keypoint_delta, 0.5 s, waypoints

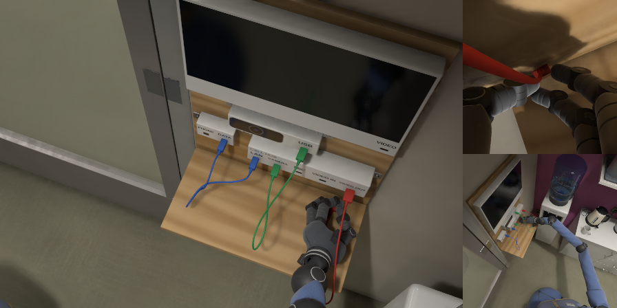R 267 1376 508, 36 47 81, -73 -40 56, 0, tips 0 -12 174, 15 22 178, -15 0 173. Base. Camera 1398, 1 90 43, 100 -1 0

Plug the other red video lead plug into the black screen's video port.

R510499489506500497513503493t500507498i500484495m500499501 B500500500
